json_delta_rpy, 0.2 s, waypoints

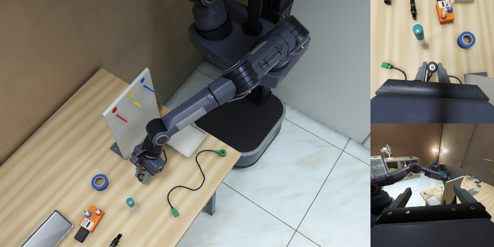R 287 -243 1285, 53 83 -19, 85 -51 16, 110. L 770 59 882, 50 -6 -86, -12 -99 0, 27. Camera 1002 528 2121, -35 -34 -87, -62 78 -5

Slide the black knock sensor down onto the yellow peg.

{"right": {"position": {"x": 0.0, "y": 0.2, "z": 0.0}}, "left": {"position": {"x": -1.9, "y": -0.1, "z": 39.9}, "rotation": {"roll": 0.9, "pitch": -1.4, "yaw": -1.3}, "grip": 0.00}}
